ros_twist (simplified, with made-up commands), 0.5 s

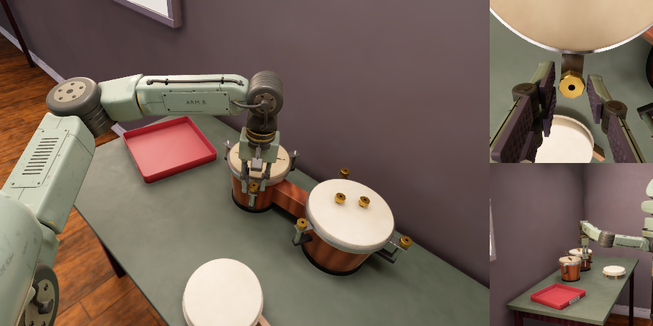R 619 -303 177, 0 0 -100, 0 -100 0, 30. Base. Camera 122 -303 697, 74 4 -68, 12 -99 7

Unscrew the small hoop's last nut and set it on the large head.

twist: {linear: {x: 0.000, y: -0.001, z: 0.000}, angular: {x: -0.01, y: 0.00, z: 0.04}}
gripper: {position: 0.020}
cmd_vel: {linear: {x: 0.000, y: 0.000}, angular: {z: 0.000}}
